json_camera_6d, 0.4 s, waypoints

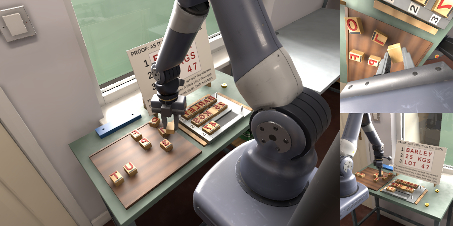R 4 46 793, 7 78 62, 97 8 -21, 29. Base. Camera 621, -8 -78 -63
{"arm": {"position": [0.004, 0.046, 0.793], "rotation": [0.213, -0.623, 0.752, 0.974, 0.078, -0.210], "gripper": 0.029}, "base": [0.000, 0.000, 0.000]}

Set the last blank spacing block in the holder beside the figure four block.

{"arm": {"position": [0.110, 0.014, 0.822], "rotation": [-0.269, -0.591, 0.760, 0.960, -0.227, 0.163], "gripper": 0.019}, "base": [0.000, 0.000, 0.000]}
